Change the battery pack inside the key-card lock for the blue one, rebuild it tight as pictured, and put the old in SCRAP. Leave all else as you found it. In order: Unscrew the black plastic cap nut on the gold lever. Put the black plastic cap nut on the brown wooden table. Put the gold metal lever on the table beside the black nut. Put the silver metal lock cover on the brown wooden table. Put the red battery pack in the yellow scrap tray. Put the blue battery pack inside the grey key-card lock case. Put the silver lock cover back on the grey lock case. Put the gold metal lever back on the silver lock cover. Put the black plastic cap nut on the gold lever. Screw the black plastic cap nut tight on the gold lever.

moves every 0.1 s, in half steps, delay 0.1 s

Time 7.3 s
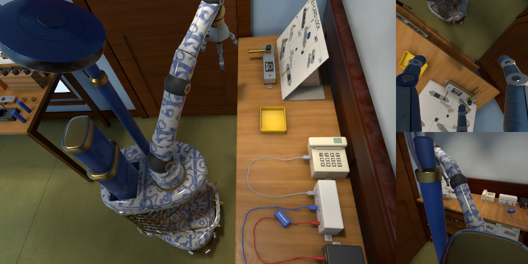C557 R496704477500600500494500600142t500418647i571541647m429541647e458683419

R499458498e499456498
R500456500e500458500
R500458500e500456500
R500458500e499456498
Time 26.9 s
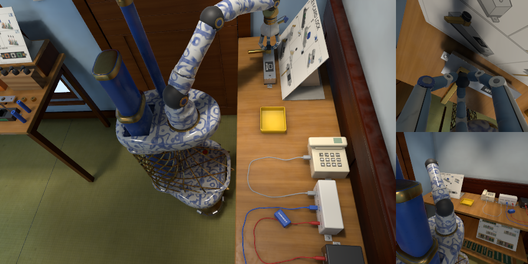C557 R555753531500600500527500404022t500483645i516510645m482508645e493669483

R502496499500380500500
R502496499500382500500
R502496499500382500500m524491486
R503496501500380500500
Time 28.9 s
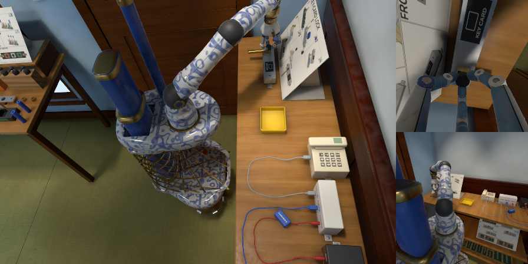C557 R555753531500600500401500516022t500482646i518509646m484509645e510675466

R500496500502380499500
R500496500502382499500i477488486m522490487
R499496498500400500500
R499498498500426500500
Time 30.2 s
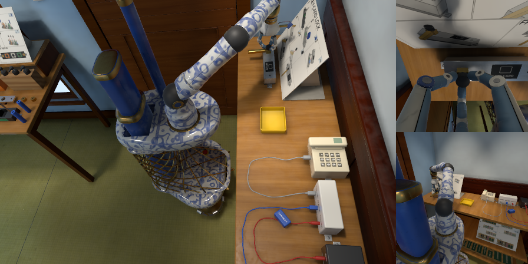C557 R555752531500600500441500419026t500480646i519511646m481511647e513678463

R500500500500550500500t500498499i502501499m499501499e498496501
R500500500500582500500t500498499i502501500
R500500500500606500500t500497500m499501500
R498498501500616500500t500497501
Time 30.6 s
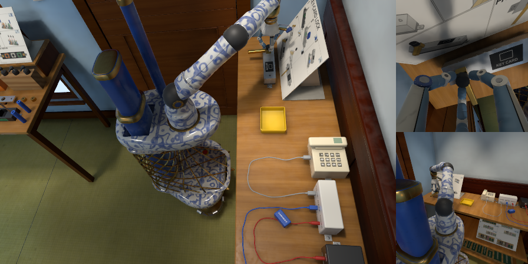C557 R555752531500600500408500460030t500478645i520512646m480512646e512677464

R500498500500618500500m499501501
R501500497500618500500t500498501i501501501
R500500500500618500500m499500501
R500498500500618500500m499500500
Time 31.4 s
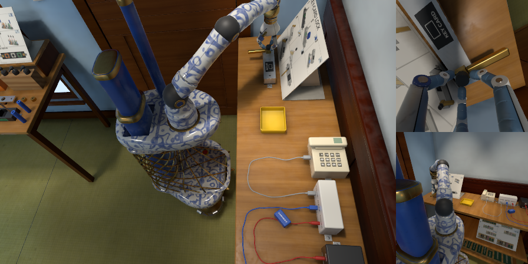C557 R555752531500600500487500599034t500475646i522513647m478512646e505671471

R499500498502618499500
R499498498500618500500
R500500500501618502500
R500500500501618502500
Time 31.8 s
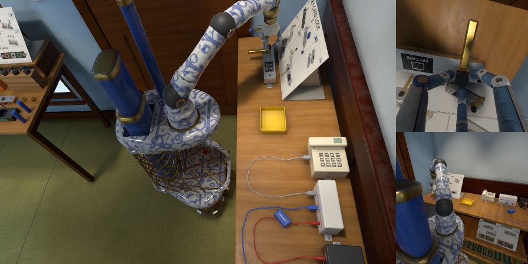C557 R555752531500600500559500581034t500475646i522513647m478512646e501670474

R500500500500618500500
R500498500500618500500
R500500500502618499500
R501500497502618499500
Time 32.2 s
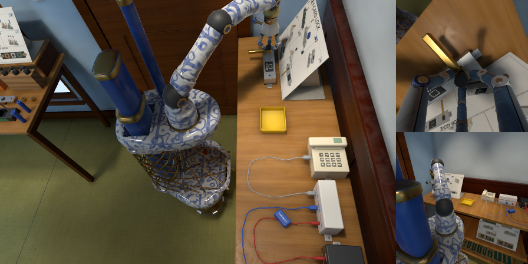C557 R555753531500600500600500497034t500475646i522513647m478512646e498669478

R500500500500618500500
R500498500500618500500
R500500500500618500500
R499500498500620500500
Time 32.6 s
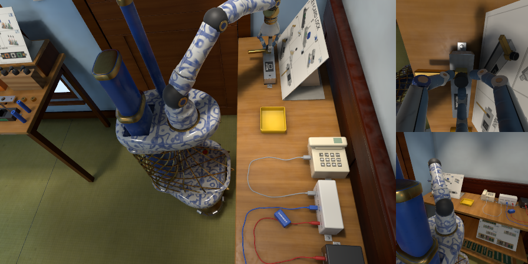C557 R555752531500600500570500429034t500475646i522513647m478512646e495669482

R500500500500620500500
R500498500502618499500
R500500500502618499500
R499500498500618500500
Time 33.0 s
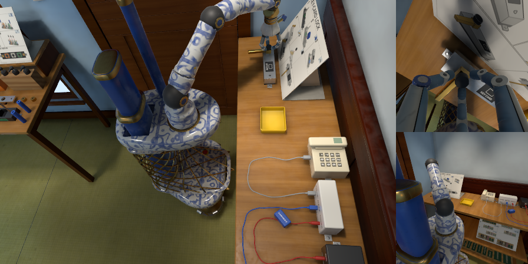C557 R555752531500600501490501400034t500475646i522513647m478512646e491669485

R500500500500614500500
R498500501500594500500e492504510
R498500501500568500500
R502500499500536500500
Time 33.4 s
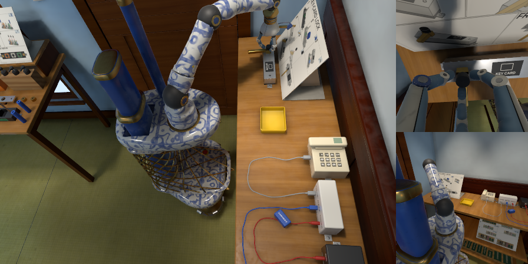C557 R555753531500600500429500430034t500475646i522513647m478512646e489670488

R500500500500512500500
R499500498
hold
Rt500502500i497498500m502499500
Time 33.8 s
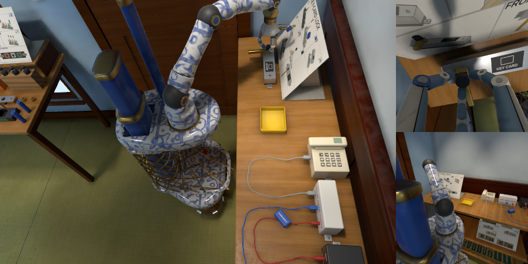C557 R555753531500600500425500434034t500475646i522513647m478512646e489670488

R500498500t500504500i495497500m504498500
Rt500504500
R499498498t500504500i495497500m504498500
Rt500504500i498498499m504498500
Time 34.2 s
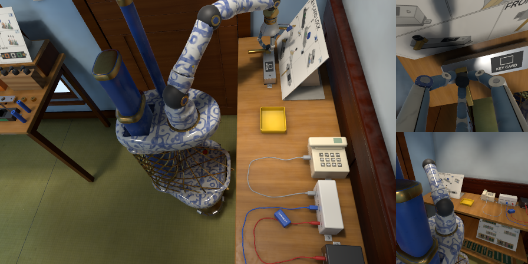C557 R555752531500600500425500433025t500479647i517510647m481511647e489670488

Rt500500501m501500500
R500500500497496499500t500507497i490494495m509495495
R500500500497476499500t500514493i481489490m518490490
R500498500500450500500t500519490i475486485m524486485
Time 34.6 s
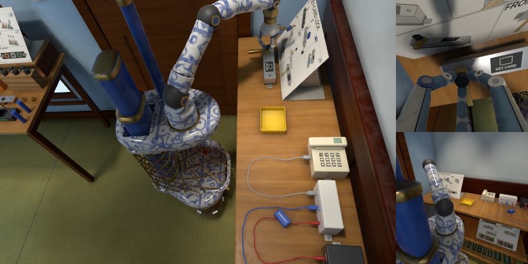C557 R555753531500600499434500425022t500481646i516509646m483509646e489670488

R500498500501420502500i476486485m523487486
R500496500500396500500m523488486
R500496500500386500500
R500496500500384500500
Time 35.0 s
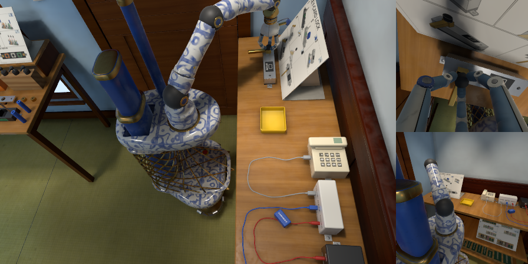C557 R555753531500600499492499400021t500481646i515509646m483509646e492669485

R500496500500382500500i478486485
R499496498500382500500
R499496498500382500500
R499496498498382501500
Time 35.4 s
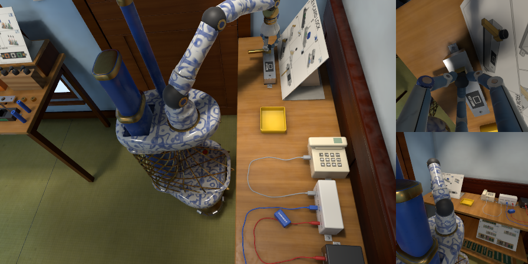C557 R555753531501600500578499437021t500481646i515509646m483509646e495669481

R501496497498382501500
R502496499498384501500
R501496497500384500500
R501496497501382502500
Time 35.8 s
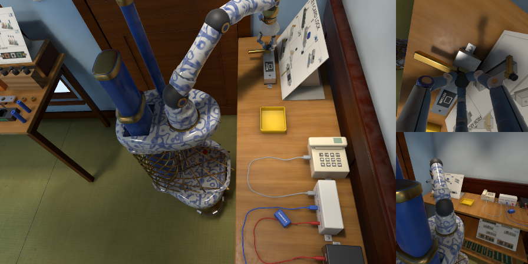C557 R555753531501600500600499507021t500481646i516509646m483509646e498669477

R502496499498382501500
R502496499498382501500
R502496499500382500500
R502496499500382500500
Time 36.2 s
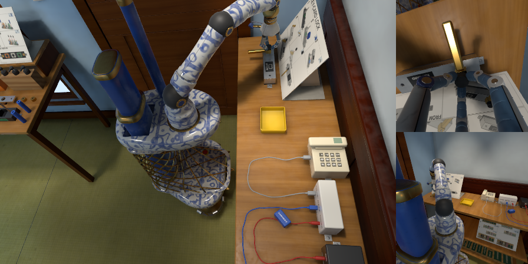C557 R555753531500600500559500581021t500481646i516508646m484509646e501670474

R502496499500384500500
R502496499500384500500
R503496498500382500500
R502496499499382498500
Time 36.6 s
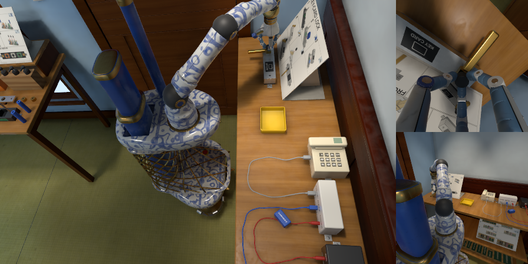C557 R555753531500600500477500597021t500481646i516509646m484509646e505671470

R502496499499382498500
R502496499500382500500
R503496501500384500500
R503496501500384500500
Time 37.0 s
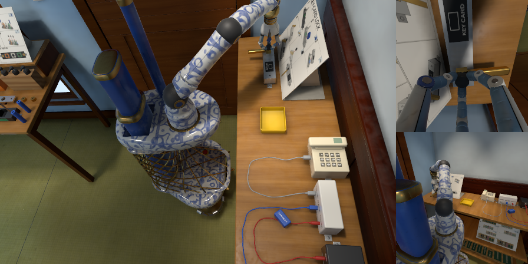C557 R555753531500600500407500536021t500482646i516509646m484509646e508673467

R502496499500382500500
R502496499499382498500
R502496499499382498500
R502496499500386500500e518518483
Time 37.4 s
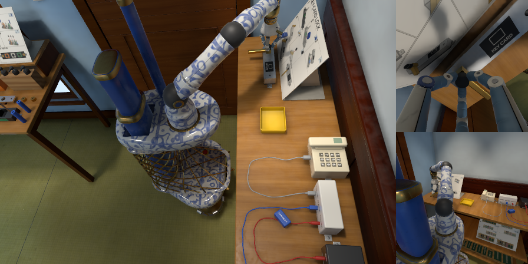C557 R555753531500600499407500462021t500482646i516509646m483510646e511676464

R502496499500406500500
R502496499500432500500
R500496500500464500500t500517491i477487486m523488486
hold
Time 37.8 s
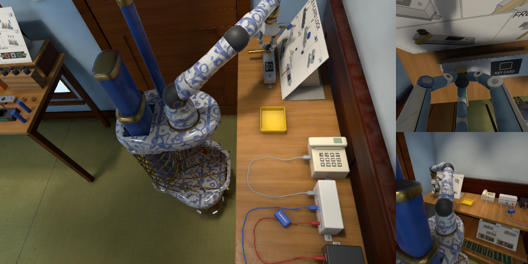C557 R555752531500600499439499421021t500482646i515509646m483509646e514679462

hold
Rt500513493i483490490m518491490
Rt500505498i494496497m507497497
Rt500499500i501500500m499500500
R500496500500504500500t500499500i501501500m499500500
R500496500500524500500t500498500i501501500m499501500
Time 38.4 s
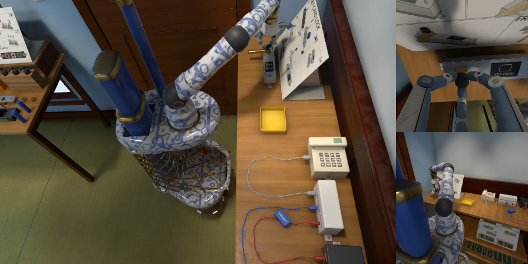C557 R555752531500600499438500422025t500480646i517510647m481511647e513679462

R500498500500550500500t500498500i502501500m499501500
R500500500502580499500t500497500i503502500m498501500
R500500500502604499500m498501499
R499500498500616500500
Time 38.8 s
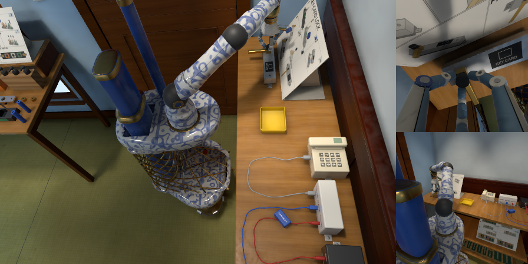C557 R556752531500600500403500475031t500477646i520512647m479512646e511676464

R497500499500618500500t500499500i502501500
R500500500500616500500t500498500
R500498500501616502500m500500501
R500498500501618502500i501500500
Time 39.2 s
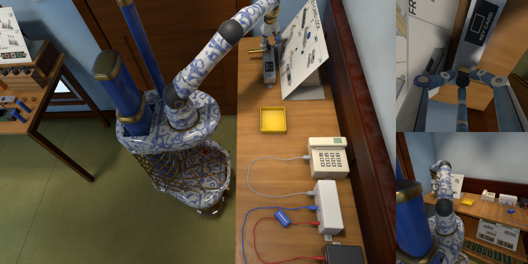C557 R555752531500600500418500557034t500475646i521513647m478513646e508673467

R500500500500618500500
R500500500500618500500
R500500500500618500500
R499500498500618500500
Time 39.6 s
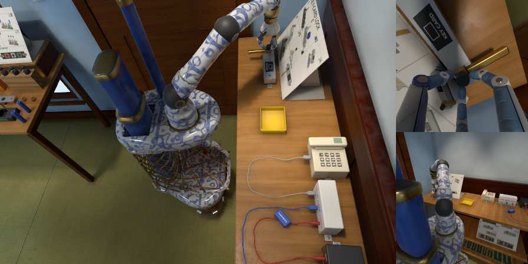C557 R555752531500600500491500600034t500475646i522513647m478512647e504671470

R498498501500616500500
R500498500500616500500
R500500500500618500500
R500500500502618499500e488494511
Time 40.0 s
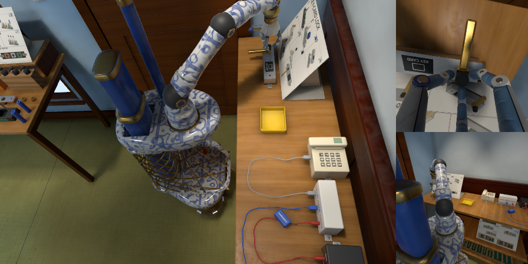C557 R555752531500600500561500579034t500475646i522513647m478512647e501670474

R499500498502618499500
R501500497500618500500
R500498500500616500500
R498498501500616500500
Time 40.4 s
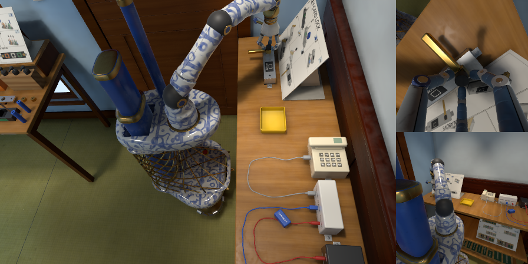C557 R555752531500600500600500505034t500475646i522513647m478512647e498669477

R500498500502618499500
R500500500502618499500
R500500500500618500500
R499500498500618500500
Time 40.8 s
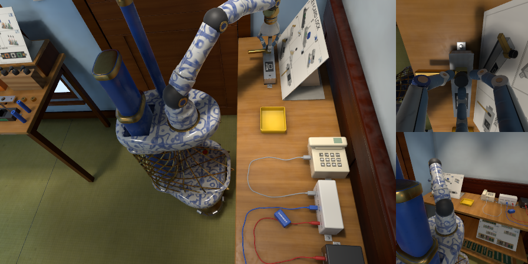C557 R555752531500600500568500427034t500475646i522513647m478512647e495669481

R500500500500616500500
R500500500500616500500
R500500500500618500500
R500500500501618497500
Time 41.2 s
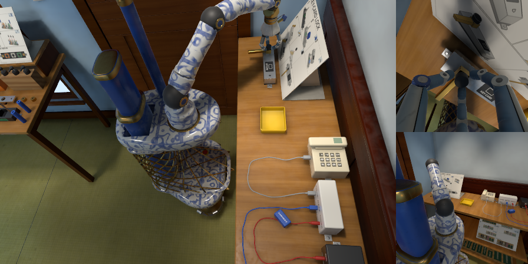C557 R555752531500600500489500401034t500475646i522513647m478512647e492670485

R497500499501614497500
R497500499500594500500
R500498500500568500500
R500500500500536500500
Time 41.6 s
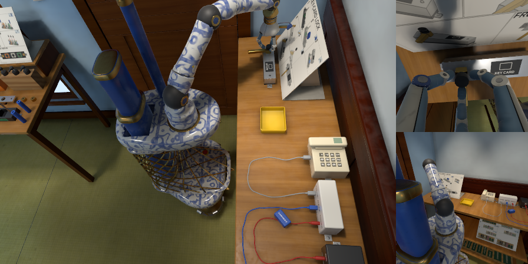C557 R555752531500600500428500430034t500475646i522513647m478512647e489670488

R500500500
R500500500
hold
Rt500502500i498498500m503499500
Rt500504500i496497500m505497500
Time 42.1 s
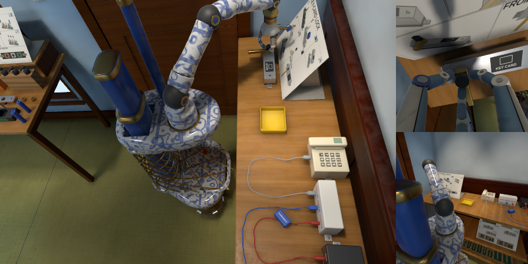C557 R555752531500600500425500434034t500475646i522513647m478512647e489670488

hold
Rt500504500i495498500m505497500
Rt500504501i495498500m501500500
Rt500504500i499500499
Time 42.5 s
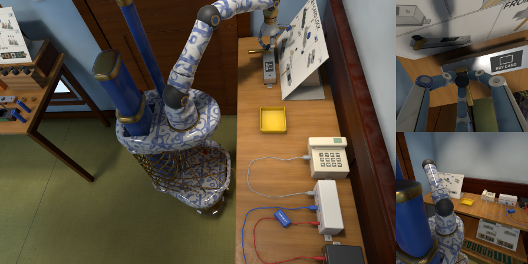C557 R555752531500600500425500434025t500480647i518510647m482511648e489670488

R500500500500496500500t500503499i495497498m507496497
R498500501500476500500t500510495i486491492m517490491
R500498500500452500500t500516491i477487486m524486485
R500498500500420500500t500518490i475486484m525486484
R500496500500396500500i476486485
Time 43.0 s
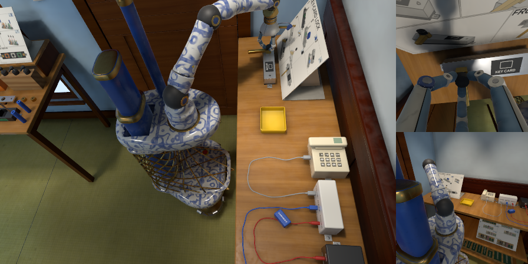C557 R555753531500600500443500418021t500482646i516510646m483509646e490670487

R500496500500384500500
R500496500500382500500i477486485
R500496500500382500500
R500496500500382500500
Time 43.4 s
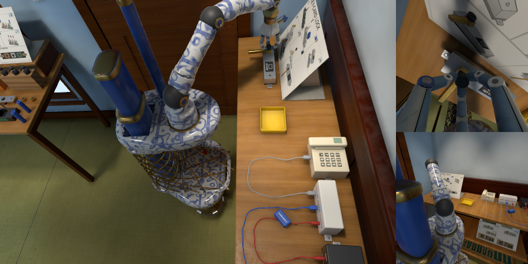C557 R555753531500600500524500403021t500482646i516510646m483509646e493669483

R500496500500382500500
R500496500500382500500
R500496500500382500500i478485486m526488485
R500496500500382500500
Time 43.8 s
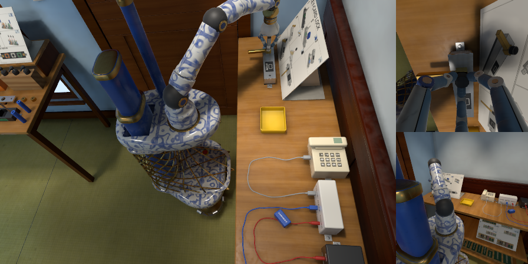C557 R555753531500600500589500455021t500482646i515510646m483508646e496669479

R500496500498382501500
R500496500498382501500
R500496500500382500500
R500496500501382502500
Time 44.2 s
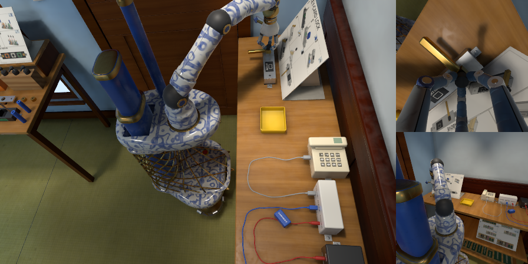C557 R555752531500600500587500549021t500481646i516509646m484509647e499669475

R500496500500382500500
R500496500500382500500
R500496500500382500500
R500496500498382501500
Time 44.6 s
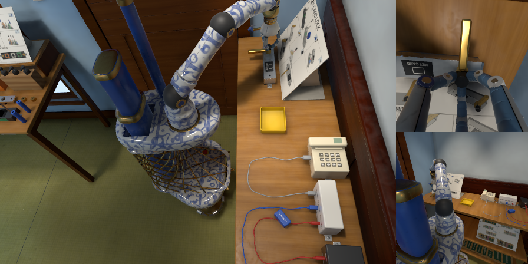C557 R555752531500600500530500596021t500481646i516508646m484509646e503670472

R500496500498382501500
R500496500500382500500
R500496500500384500500
R500496500500384500500
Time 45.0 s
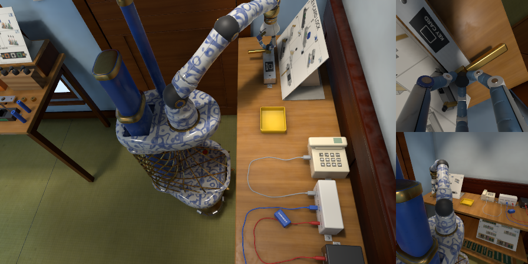C557 R555752531500600500438500578021t500481646i517508646m485509646e506672469

R500496500500382500500e520512480
R500496500500382500500i476488485m523488486
R500496500500382500500
R500496500500382500500
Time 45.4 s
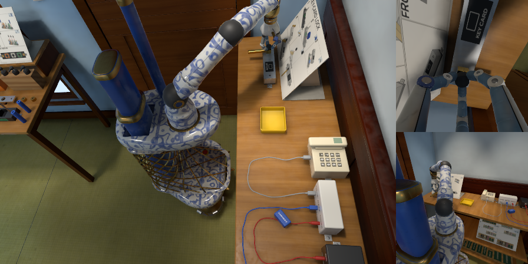C557 R555752531500600500400500504021t500481646i517509647m485509647e510675465

R500496500502382499500
R500496500500386500500
R500500500500406500500
R500500500500432500500
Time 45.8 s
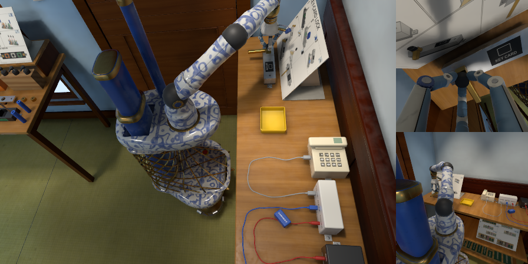C557 R555752531500600500428499431021t500482645i516509646m485509647e513678463

R499492498500462500500
R500486500
R500484500
R500484500
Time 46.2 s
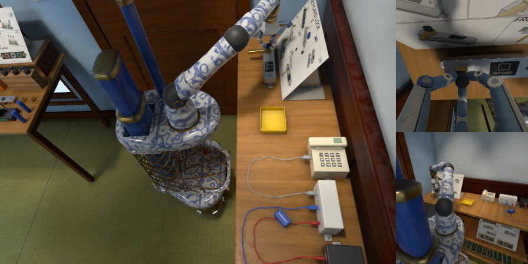C557 R555750531500600500440500420021t500482645i516509646m485509647e513678462

hold
hold
hold
R498484497500502500500
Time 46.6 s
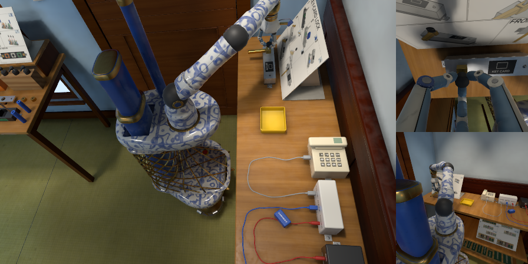C557 R555748531500600500440499420021t500482645i516509646m485509647e513677463

R493470490500504500500
R482474469502510499500
R469488446500518500500
R453494423500526500500
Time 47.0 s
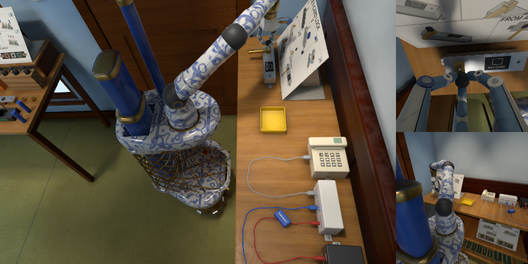C557 R553744527500600500436500423021t500482645i516509646m485509647e510670456

R445496410500532500500
R441498400499534503500e444434420
R441498400499534503500e437440427
R441498400499534503500
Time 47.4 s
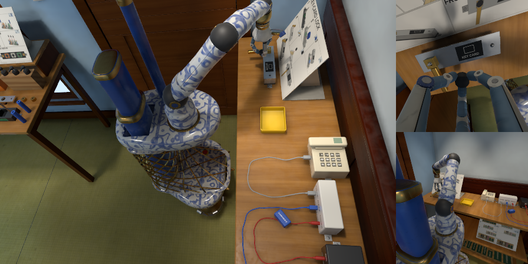C557 R540744505501600500418501442021t500482645i516509646m485509647e498656439

R441500400499534503500
R443506403499532503500
R447516410499530503500i475487484m523487485
R458540430499524503500
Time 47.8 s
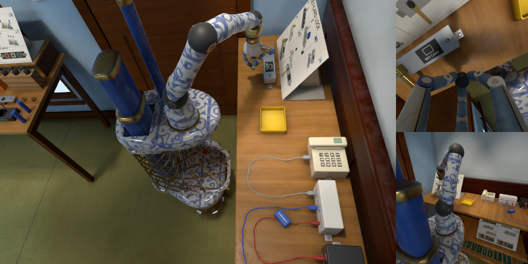C557 R528746485501600501407501463021t500482645i516509646m484509647e479645431

R473566453498518501500
R487584477
R494586492
R497572499
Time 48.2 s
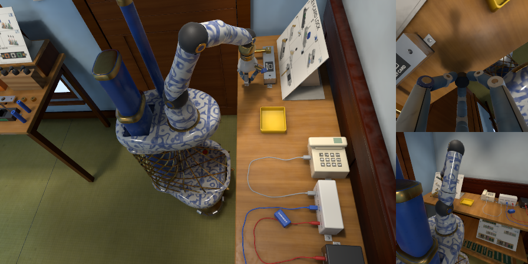C557 R524760479500600500404500471021t500482646i516509646m484509647e484647430

R498552501500500500500
R500534500
R500520500
R500510500
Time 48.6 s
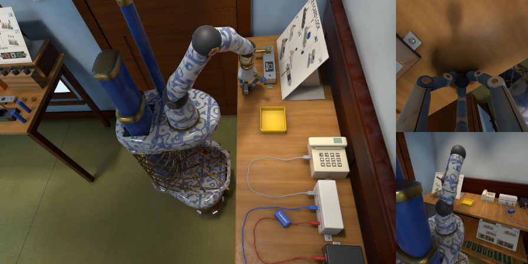C557 R524770478500600500404500471021t500482646i516509646m484509647e490651431

hold
hold
Rt500509496i487493494m513493494
Rt500499500i499500500m501500500
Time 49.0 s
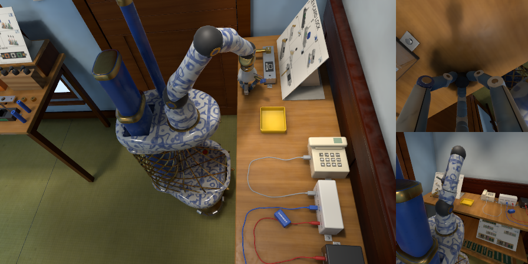C557 R524771479500600500404500471021t500481646i516509646m484509647e490651431

Ri501500500m499500500
Rt500499500i501501500m499501500
Rt500499500i502501500m498501500
Rt500498500i502502500m498502500
Rt500495500i505504500m494504500
